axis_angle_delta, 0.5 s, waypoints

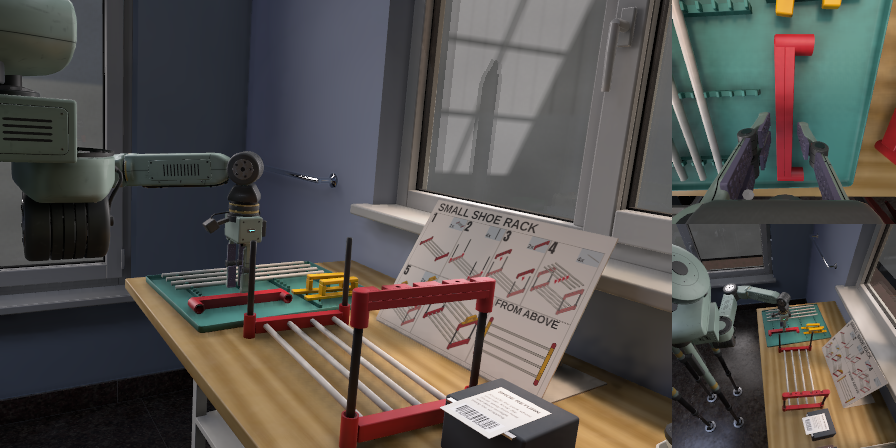R 596 181 855, 0 0 -100, -5 -100 0, 34. Base. Camera 94 -875 1200, 57 81 -18, 82 -56 7

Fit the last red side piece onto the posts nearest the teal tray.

position: 0.0 -0.1 -3.2
base: 0.0 0.0 0.0
